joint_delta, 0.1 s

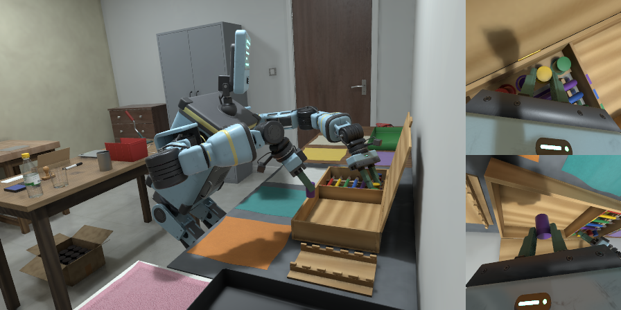R joints 137 68 -88 116 -92 68 21, 553 -283 140, 47 27 -84, -50 87 0, 27. L joints 131 12 -101 63 -89 52 14, 722 2 51, 42 -34 -84, -64 -77 -1, 27. Torso joints 275. Base. Camera 784 -1200 495, -45 86 -25, 89 44 -9

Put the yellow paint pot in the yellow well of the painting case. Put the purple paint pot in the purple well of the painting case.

R500500500500500500500495 L498500499500498498501496
